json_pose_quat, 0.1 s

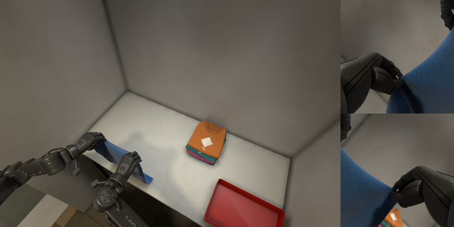R 572 -66 353, 61 9 -79, 78 11 62, 0, tips 15 38 102, 18 52 106, 3 49 105, -11 43 102, -23 45 92. L 571 106 353, 61 -10 -79, -77 14 -62, 0, tips 15 -39 101, 18 -51 105, 3 -48 104, -10 -44 102, -24 -46 92. Base. Camera 370 -369 1069, 54 31 -78, 49 -87 -1
{"right": {"position": [0.572, -0.066, 0.353], "rotation": [0.214, 0.621, 0.713, 0.247], "gripper": 0.000, "thumb": [0.015, 0.038, 0.102], "index": [0.018, 0.052, 0.106], "middle": [0.003, 0.049, 0.105], "ring": [-0.011, 0.043, 0.102], "little": [-0.023, 0.045, 0.092]}, "left": {"position": [0.571, 0.106, 0.353], "rotation": [0.212, -0.608, 0.724, -0.248], "gripper": 0.000, "thumb": [0.015, -0.039, 0.101], "index": [0.018, -0.051, 0.105], "middle": [0.003, -0.048, 0.104], "ring": [-0.010, -0.044, 0.102], "little": [-0.024, -0.046, 0.092]}, "base": [0.000, 0.000, 0.000]}

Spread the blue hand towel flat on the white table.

{"right": {"position": [0.574, -0.065, 0.353], "rotation": [0.213, 0.621, 0.713, 0.247], "thumb": [0.016, 0.052, 0.095], "index": [0.017, 0.036, 0.100], "middle": [0.004, 0.043, 0.102]}, "left": {"position": [0.572, 0.107, 0.353], "rotation": [0.211, -0.608, 0.724, -0.248], "thumb": [0.015, -0.051, 0.095], "index": [0.017, -0.038, 0.100], "middle": [0.004, -0.045, 0.103], "little": [-0.023, -0.046, 0.092]}, "base": [-0.037, -0.001, 0.000]}
